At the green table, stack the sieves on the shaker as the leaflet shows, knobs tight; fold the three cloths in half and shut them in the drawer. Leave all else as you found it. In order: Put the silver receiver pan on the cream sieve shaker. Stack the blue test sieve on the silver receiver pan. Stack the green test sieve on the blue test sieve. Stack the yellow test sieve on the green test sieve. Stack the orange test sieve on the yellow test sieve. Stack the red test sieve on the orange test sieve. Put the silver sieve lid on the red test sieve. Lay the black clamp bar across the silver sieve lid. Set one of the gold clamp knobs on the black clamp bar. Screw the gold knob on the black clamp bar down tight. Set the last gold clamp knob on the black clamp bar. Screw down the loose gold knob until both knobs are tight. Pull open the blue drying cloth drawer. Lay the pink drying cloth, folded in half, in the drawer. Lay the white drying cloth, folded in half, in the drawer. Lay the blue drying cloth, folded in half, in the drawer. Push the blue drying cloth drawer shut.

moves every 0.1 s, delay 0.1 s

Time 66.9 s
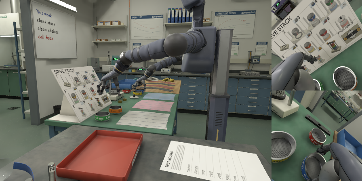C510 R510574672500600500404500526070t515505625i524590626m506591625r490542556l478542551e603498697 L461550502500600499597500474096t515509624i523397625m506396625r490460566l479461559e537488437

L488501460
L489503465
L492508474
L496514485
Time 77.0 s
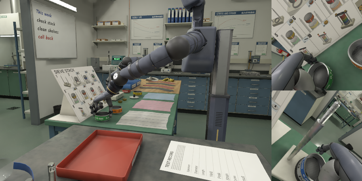C510 R456556613500600500404500527096t515491624i524603625m507603626r490541566l479540559e542508659 L455574483500600500597500474070t515495625i524410626m506409625r490458556l478458551e539491436

R504478499
R508477498500500499500
R518483496 L501498500
R529490492 L501496500
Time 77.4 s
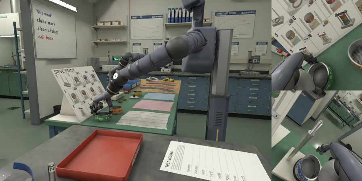C510 R458547612500600500404500527096t515491624i524603625m507603626r490541566l479540559e542504661 L456574483500600500597500474070t515495625i524410626m506409625r490458556l478458551e539491436

R536496490 L500492501500501500500
R539499490 L500488500
R540501491e512508510 L500483500
R539501493e512509509 L500479500t502468496i498515500
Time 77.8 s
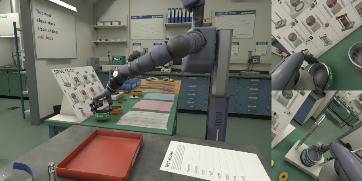C510 R474545608500600500404500527096t515491624i524603625m507603626r490541566l479540559e546505666 L456570483500600500596500473070t515495625i524410626m506409625r490458556l478458551e540490436

R535502499 L501476502
R530504506 L502476505
R525506516 L504478512
R520507525 L505481520t502470497
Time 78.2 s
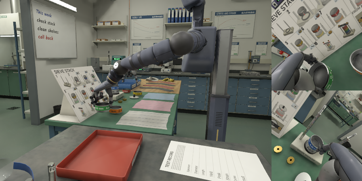C510 R489546608500600500404500526096t515491624i524603625m507603626r490541566l479540559e552508671 L456560484500600500596500473070t516495625i524410626m506409625r490458556l478458551e542487434

R516508532 L507487529
R514510536 L509492537
R513510537 L511494540
R513510537 L511495540t501468496
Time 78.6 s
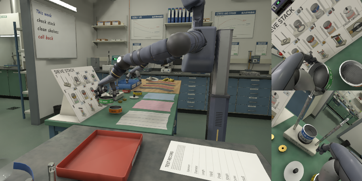C510 R496550623500600500404500527096t515491624i524603625m507603626r490541566l479540559e565507682 L460555498500600500596500473070t516495625i524410626m506409625r490458556l478458551e540487435

R513510536 L511496540
R512512535 L511496540
R510516530 L511495540e479508516
R508523522 L511495540t501470497
